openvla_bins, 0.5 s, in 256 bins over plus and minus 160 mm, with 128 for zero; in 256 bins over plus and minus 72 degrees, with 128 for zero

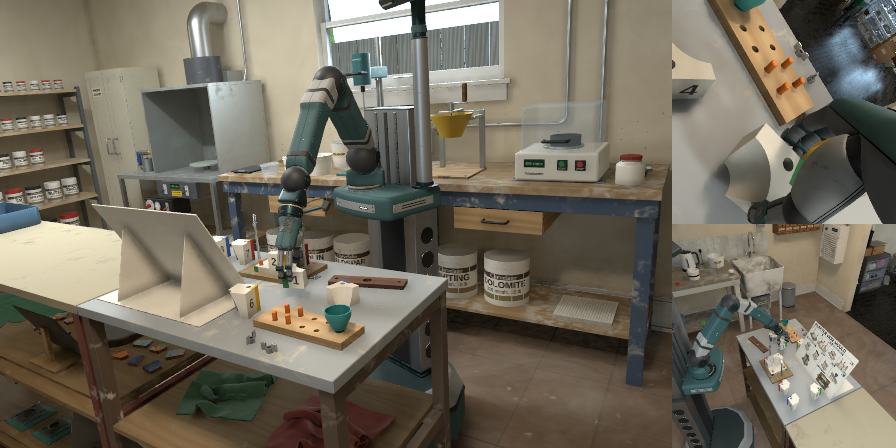R -116 120 1359, 4 92 39, -28 39 -88, 52, tips 16 13 125, 24 80 126, 6 80 125. Base. Camera 1346, -8 -96 -26

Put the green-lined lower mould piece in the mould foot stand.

86 70 175 130 139 132 99 128 128 128 128 128 128 128 128 128 128 128 128
